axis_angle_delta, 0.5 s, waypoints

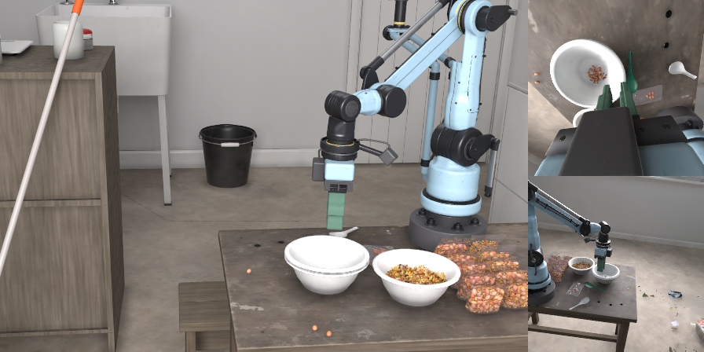R 276 137 107, 1 -1 -100, -18 -98 1, 18. Camera 564 1317 597, -12 -94 -32, -99 12 3

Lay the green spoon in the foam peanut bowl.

position: -0.8 -5.0 -2.2; rotation: 0.90 -0.14 -0.41 8.3
